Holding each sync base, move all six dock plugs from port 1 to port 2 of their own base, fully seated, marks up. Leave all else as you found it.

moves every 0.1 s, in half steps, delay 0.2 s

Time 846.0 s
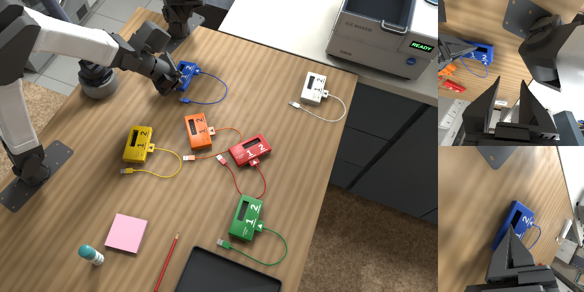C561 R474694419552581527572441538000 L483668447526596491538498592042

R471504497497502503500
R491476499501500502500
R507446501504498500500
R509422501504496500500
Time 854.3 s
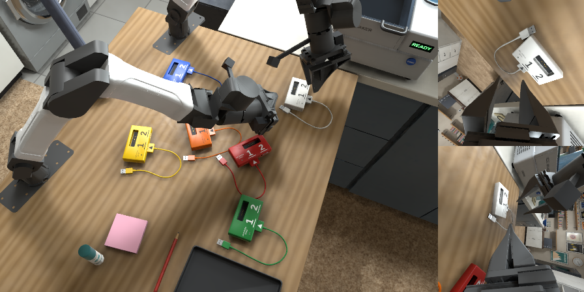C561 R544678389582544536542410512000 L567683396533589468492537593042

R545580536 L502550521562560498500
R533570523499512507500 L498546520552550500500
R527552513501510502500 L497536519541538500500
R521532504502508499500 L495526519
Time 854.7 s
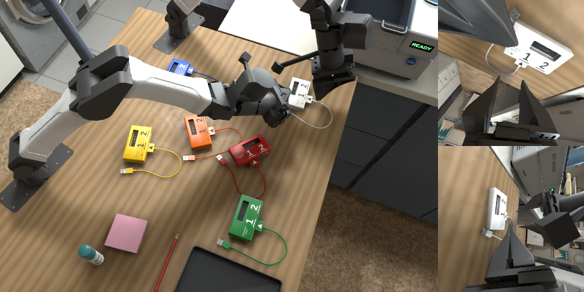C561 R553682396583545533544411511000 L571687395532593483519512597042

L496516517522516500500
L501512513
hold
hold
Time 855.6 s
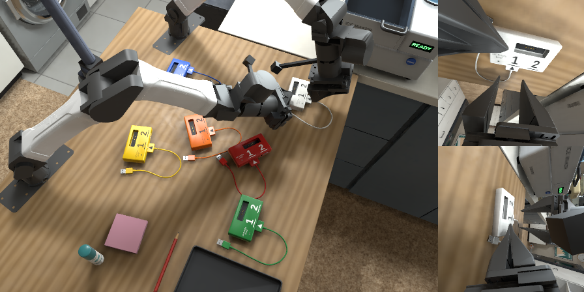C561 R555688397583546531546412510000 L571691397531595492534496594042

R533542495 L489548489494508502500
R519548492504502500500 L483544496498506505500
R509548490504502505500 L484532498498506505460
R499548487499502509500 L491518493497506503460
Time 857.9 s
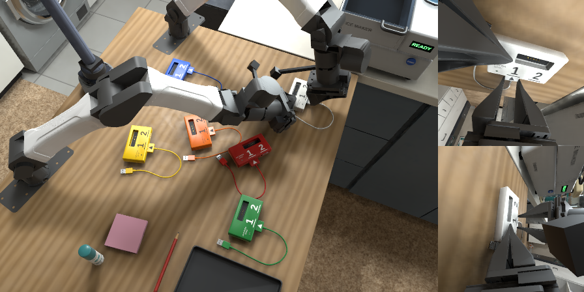C561 R558693397584546530545411510000 L571696396529595491535498593025

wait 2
R388738468473496572500 L566462475484496472500
R314848453459490610500 L618430452472494447500
R259894456454484631500 L675386431459490420500
R229912460452480643500 L705358420451488406500
R262880452455488628500 L643408444468496437500
R315830450460496607500 L564466476488506477500
R389722466474500569500 L527486493498510494500
R454618482488502533500 L502498506505512507500
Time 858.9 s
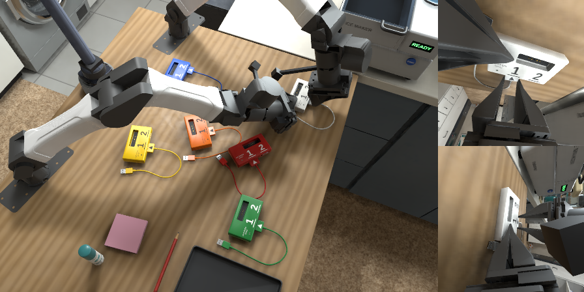C561 R558695398583547531546412511000 L573695395532594489535498594025

R464600487490502528500 L475518519
R465600488490500528500 L468530522512508519500
R461606490489500531500
hold
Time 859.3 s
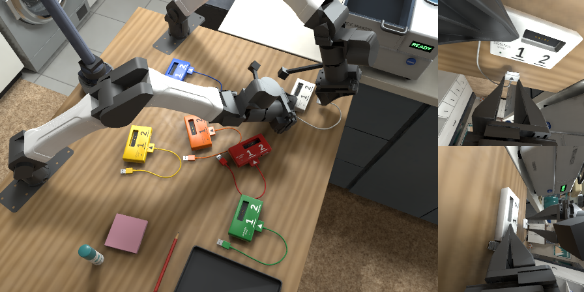C561 R559694397584545530544411510000 L577692394536592486538499592025

hold
R464596491488500529500 L492520507
R488522498494500511500 L506502508498504501500
R510456509498502496500 L521484513493504494500
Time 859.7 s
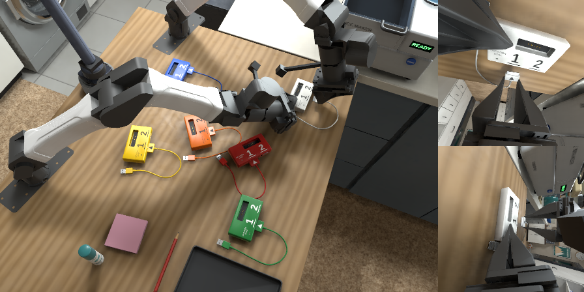C561 R559693397584544530544411510000 L575692395534593488539498592025

R511480528499506503500 L525484524491506495500
R510522546498512512500 L526490537492508497500
R511540558499516513500 L521496541495510498500
R505568559501518517500 L513496538495512498500
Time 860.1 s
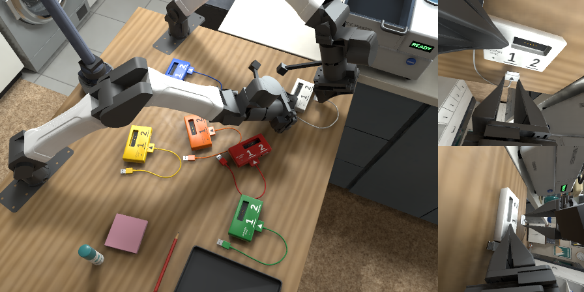C561 R560691398584545530544411510000 L577692397534593487540498592025

R494604537498518522500 L510490524
R487616510 L507482512493512494500
R489602483495514519500 L510474503
R500500500500500500510 L500500500500500500500
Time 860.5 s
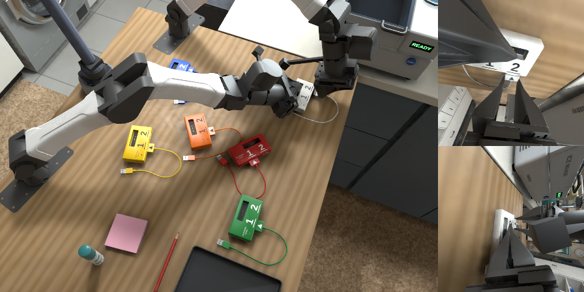C561 R561691407585544527544411506000 L578696403531594488542498591025

R499500498500498500505
hold
hold
hold
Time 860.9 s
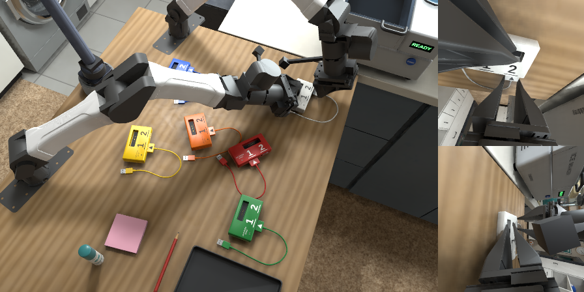C561 R562691407586543526543410504001 L578697404530594487544498590025

hold
hold
L500500500500500500500
hold
hold
R494512500
R497506499499500503500
R500502500500500500500
R500500500
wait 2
R502456499500500496500
R503422497501500493500
R499432481497502499500
R493452466492506506500
R490464461490506506500
R491484456490506508500
R492536460490506508500
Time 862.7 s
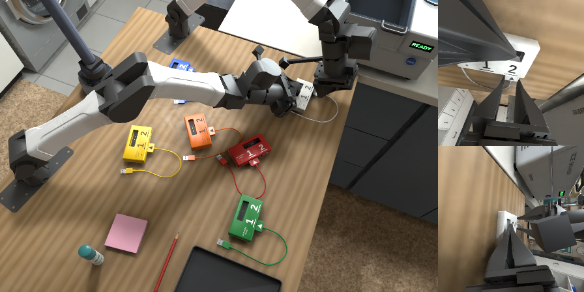C561 R562690407586544526544410505000 L578697404530594487544498590025

R495582466489506511500
R489590474490504513500
R488584481491504515500
R480588482489502520500
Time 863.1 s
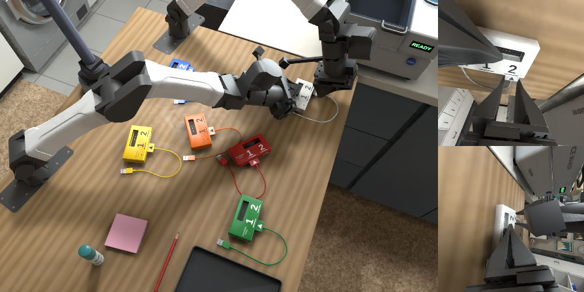C561 R561690403585547524547412506000 L578697404530594487544498590025

R473596481489502526500
R471592482489502526500
hold
R473588481488502524500
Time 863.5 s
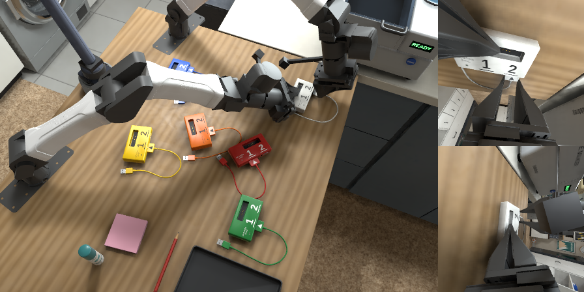C561 R561693403584548523548413506000 L578697404530594487544498590025

hold
R469598478487502527500 L499498498
R451642464480504541500 L493482494496502500500
R432684450473504554500 L489468489492502501500
R427694448471504557500 L487464490490502502500
R427694448 L485464491
L478468498494502507500
R432684450474504554500 L467472505497502510500
R451642460480504541500 L466474507500502511500
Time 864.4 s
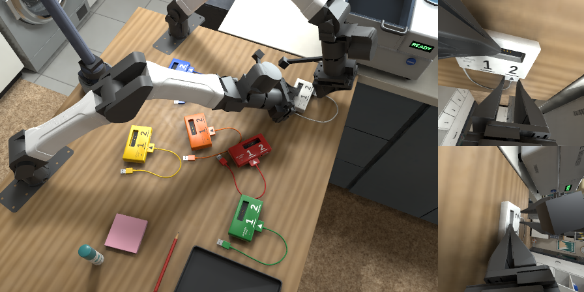C561 R560693403584549523549413507000 L577697403529595486544499590025

R470600469486504529500
R475592471487504527500
R475590471
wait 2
R429682449473504554500 L457490505506502515500
R386764423461506579500 L447502502509502518500
R348820402451506598500 L441490505506504519500
R313862382443508614500 L435478509502506521500
R292888367438508623500 L414498527513504531500
R283898355435510626500 L396518541524502542500
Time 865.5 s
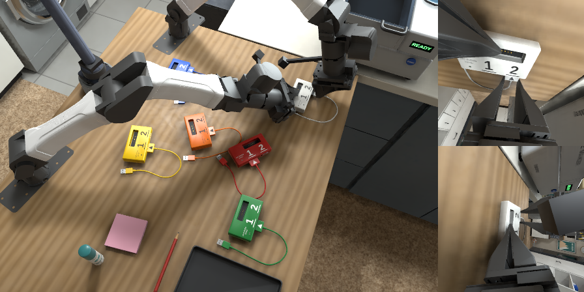C561 R560694402584550523550414507000 L576697403528595486545500589025

R318858367441512610500 L399514544523502540500
R368796388454512588500 L411506541516504534500
R422690426471510555500 L431504532513502527500
R466594460485506528500 L452504524509502518500
R473580466488506522500 L454504521
R473580466 L456504520
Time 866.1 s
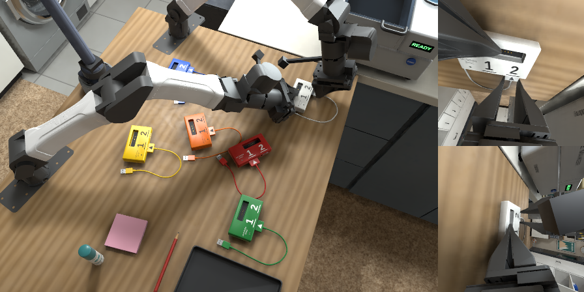C561 R560695402584550523550413507000 L575697403527595487545500589025

hold
L454504521
R463606461483506533500 L454504519509500518500
R423680443473506556500 L454500510511498515500
R377764421460506581500 L453494502508498514500
R341820401450506600500 L449478502502500514500
R307864382442508617500 L440466507499502518500
R287888365437508625500 L417486523510500530500
R278898353435510631500 L394510541524498542500
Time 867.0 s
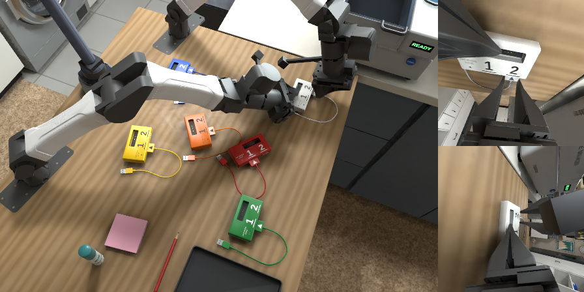C561 R560694402584549523549413507000 L576697403528595487545499589025

R312856363441512615500 L397512544523498540500
R364788385451514591500 L412510543517500536500
R423684423468510559500 L433510536513500527500
R472590458484506530500 L450512527510498520500
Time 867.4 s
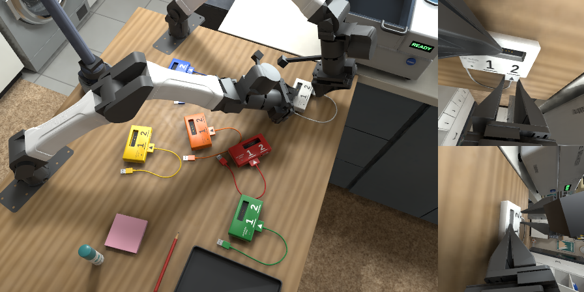C561 R559696402583550523550414507000 L575696403528595487545499590025

R479574465486506525500 L456512524509498518500
R479576465
hold
hold
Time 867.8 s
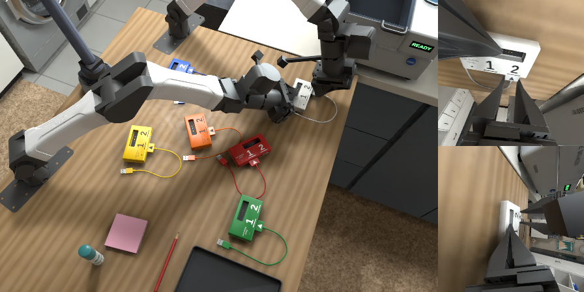C561 R560694402585548523548413506000 L575696403528595487544499590025

R463606457482506535500 L450512525
R405714420465506568500 L435514531515498526500
R339826380447508602500 L415520541518496534500
R297880358437510621500 L388528554528496547500
R273910342431512632500 L356534570538496562500
R284908325428518631500 L299518595545498588500
R300902307427524627500 L242500619553502612500
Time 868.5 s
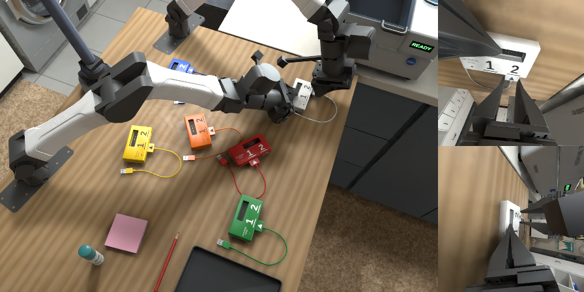C561 R560694402584549523549413507000 L575696403528595488544499590025

R310898290425532624500 L201488640565502633500
R318898276423536622500 L173478656578502648500
R317900275 L171470656577502650500
R314900282 L185468648571502642500
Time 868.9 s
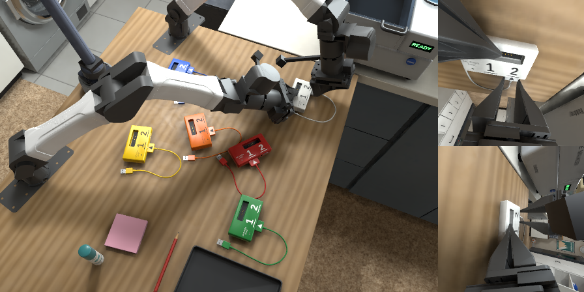C561 R560696402584550522550414507000 L573696404525596489543499590025

R297900315428524625500 L269488607551502602500
R500500500500500500500 L500500500500500500500
hold
hold
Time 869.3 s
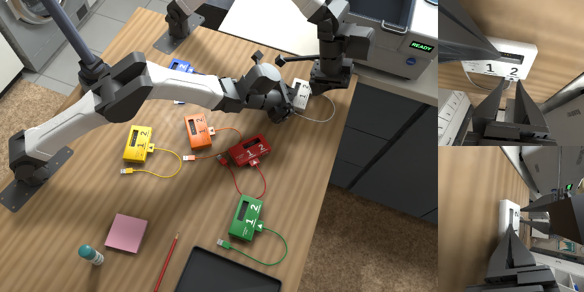C561 R560696401583551522551414507000 L571697405523597491542499591025

hold
hold
hold
L489504505502502504500
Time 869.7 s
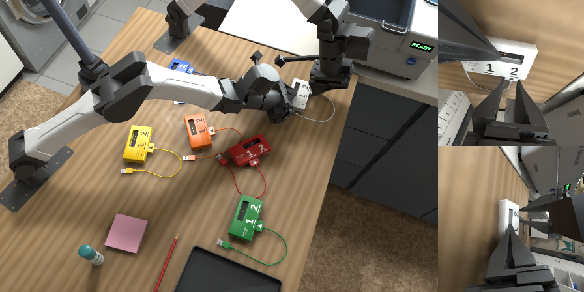C561 R560693402585548523548412506000 L573696404525596490542499591025

L496502502501500502500
L498500501500500500500
hold
hold
R499522492
R498512496497500503500
R499504498500500500500
R500500500
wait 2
R450640462479504539500 L443514525514498523500
R399766422460508577500 L385522551525494546500
R355850373443516603500 L307512583540496581500
R324908328429524622500 L234496615551498613500
R322914303425532624500 L197486631563498634500
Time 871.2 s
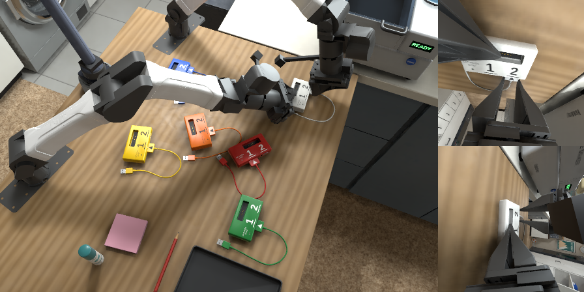C561 R560694402584549523548413506000 L573696404525596490541499591025

R331908288425536617500 L170478644574498649500
R330904286425536613500 L162470647575500653500
R327902294427534612500 L179466640567500643500
R307904324431524617500 L261488607549500605500
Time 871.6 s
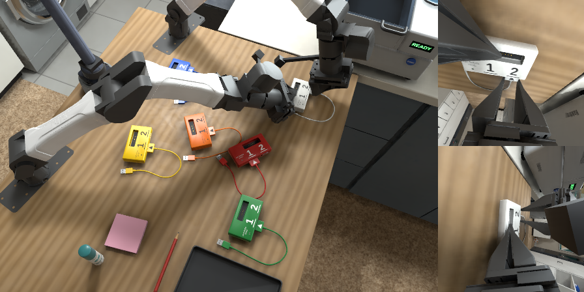C561 R559696401582554521553416508000 L571697405523597491540499592025

R500500500500500500500 L500500500500500500500
hold
hold
hold
hold
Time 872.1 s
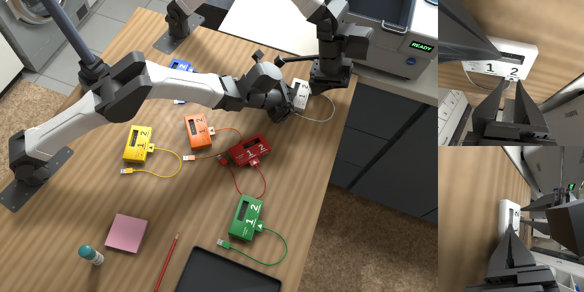C561 R559695402583552522551415507000 L572696405525596491539499592025

hold
L488504503502500506500
L496502502501500502500
L498500501
hold
hold
R495520493
R498510496497500503500
R500502500500500500500
R500500500
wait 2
R448632458481504538500 L442514522514500523500
R397754417460508572500 L382522548526498548500
R353836368445516598500 L301512584538500582500
R321896321431524617500 L228498616550502616500
R320904299427530618500 L188488634562502637500
R328898285426536615500 L163480649575502651500
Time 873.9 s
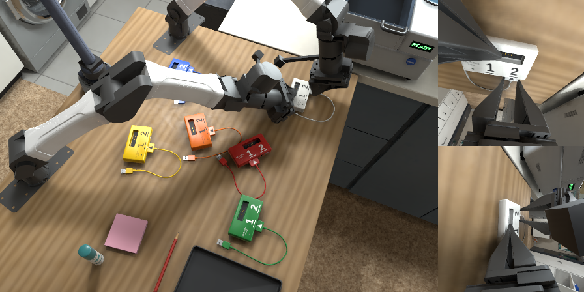C561 R560694402583551522551414507000 L572696405525596491539498592025

R330894284 L158472651574502655500
R326894290427534612500 L175466641567502648500
R308896321431524617500 L259488609549504610500
R500500500500500500500 L500500500500500500500
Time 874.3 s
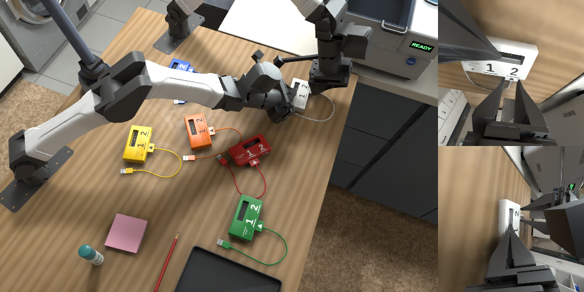C561 R559696401582553521553415508000 L571697406524597492538499592025

hold
hold
hold
hold
hold
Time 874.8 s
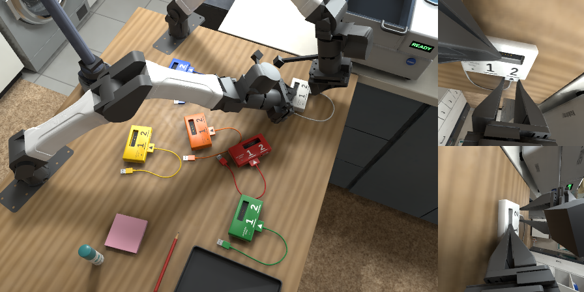C561 R560693402584550522549413506000 L572696405526596491537498593025

L488504503502502504500
L496502502501500502500
L498500501500500500500
hold
hold
R497520493
R498510496497500503500
R500502500500500500500
R500500500
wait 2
R456606488486498529500 L524488490495500489500
R417692478477494555500 L545478484492498480500
R410712474473494561500 L551476483490498476500
R416700474476496557500 L547478483491498478500
R451636481484498539500 L526486489495500487500
R484572487492500518500 L505492496498500496500
R491558489493500514500 L499494498500500500500
R490556491
R488558492493500514500
hold
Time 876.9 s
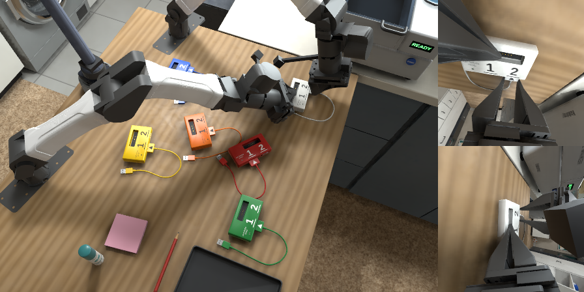C561 R560693402584550523550414507000 L573696405527596491537498593025

hold
R498492496497500503500 L502494499499500498517
R504436498502500495500 L502488499
R490432497500500496500 L504458498498500496500
R475434491498500501500 L504426498493498494500
R458408476496498502500 L502416499482482494500
R445382460498496501500 L502416499468464496500
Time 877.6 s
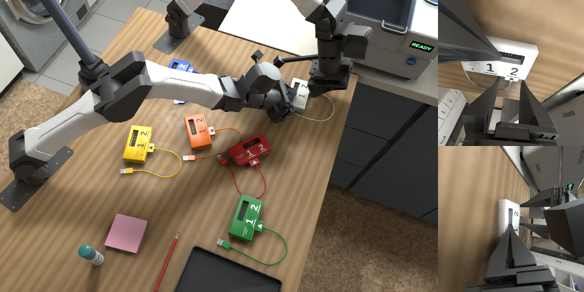C561 R560693402584550523550413506000 L573696405527596491537498593042

R434358449 L492422501456446498500
R426344440501494493500 L479434506449434502500
R416348433502496488500 L466454507446428505500
R402368434502496488540 L460466501443426508460
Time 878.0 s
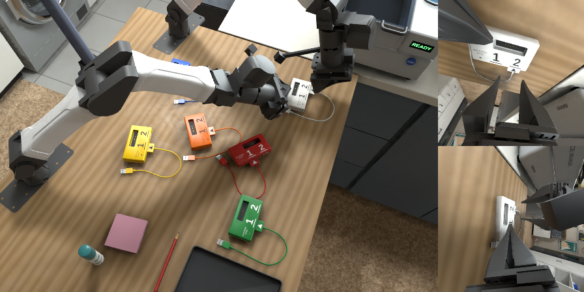C561 R553684399582552523552415507000 L573689405529595487528505596042

R387396440501494491540 L461472494440426507460
R377420447501494491540 L466472490438426506467
R370436452 L474474489435426505500
R367444455 L479476487435428505500
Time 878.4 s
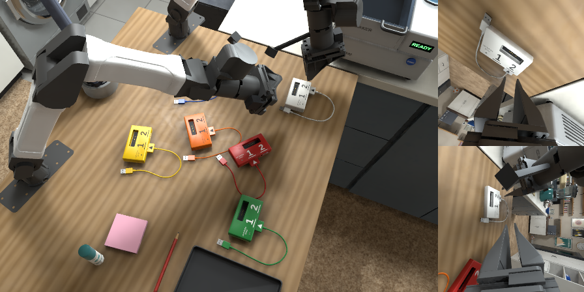C561 R540665389584549522549413506025 L566687410529593478496524597010

R376454471503498490500 L489478483437434504500
R396464489503502492500 L497480482441440505500
R441478513 L508476482449452502500
R485492528503504492500 L517474482459462500500
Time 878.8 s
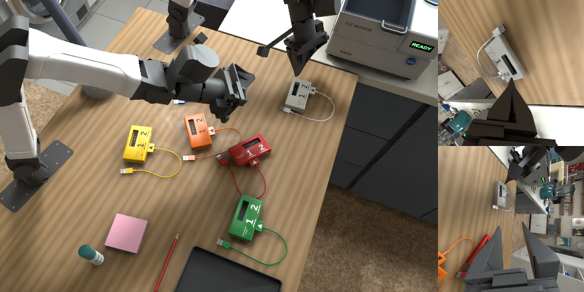C561 R520660382584550523550414507042 L558688412532589468464543583000

R508498531 L519472484468474496500
R515498520 L518470486
hold
hold
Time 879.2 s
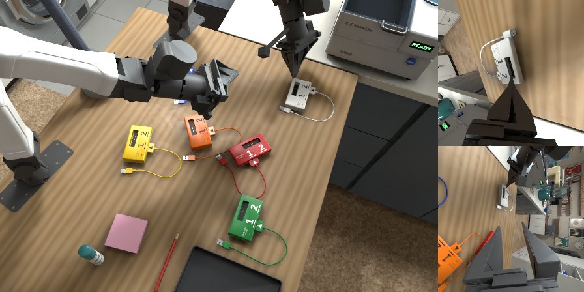C561 R513658385584548524548413507042 L558689411536585460447553566000

hold
hold
hold
hold
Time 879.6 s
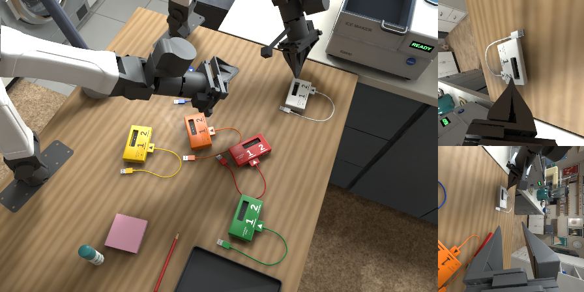C561 R513658386585547523547412506042 L559687409538582458446557562000

L512506493496498495500
L521532487500498494500
L516552487503498497500
L505574491505496502500
L487584505509496511500
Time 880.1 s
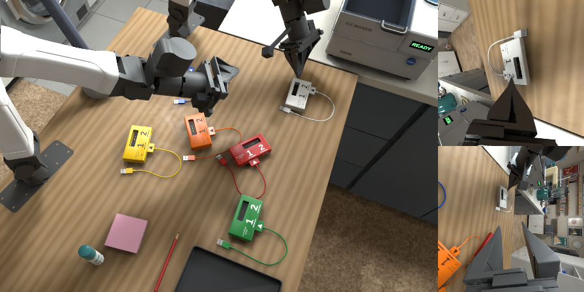C561 R513658386585547523547412506042 L561687408540581457447559562000

L477576514511496515500
L494552522509496511500
L517530530507498508500
L535528538
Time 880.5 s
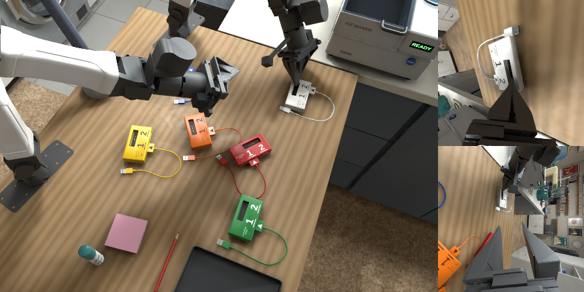C561 R513658386585547523547412506042 L560695408537583459445555563000

L551528540
L566530546
L565532549
L552532548
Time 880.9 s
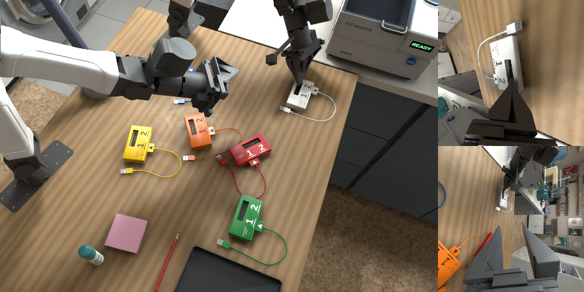C561 R513658386585547523547412506042 L564695410536583458445555562000

L539532542
L524526531507500506500
L511514517504500505500
L505482502501500502500
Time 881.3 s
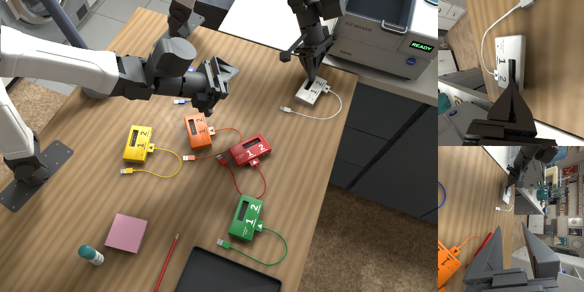C561 R513658386585547523547412506042 L573695413538583458445556562000

L504448490498500496500
L503424490500498494500
L503408490501498491500
L504410494
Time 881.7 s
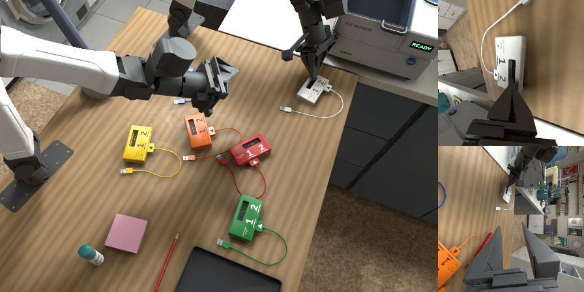C561 R513658386585547523547412506042 L573695414537583458445556562000

L507424495
hold
hold
hold
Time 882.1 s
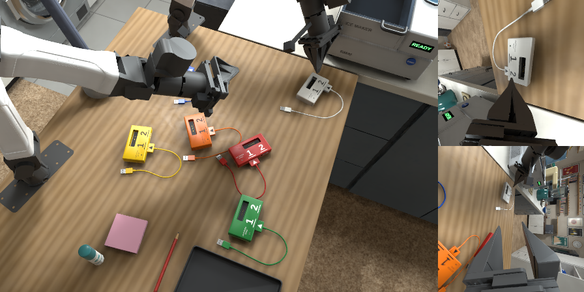C561 R513658386585547523547412506042 L574686413540581457447558562000

hold
hold
hold
R508484482502510499460 L500490496507510497540
R505468464504514500460 L497504493514522497540
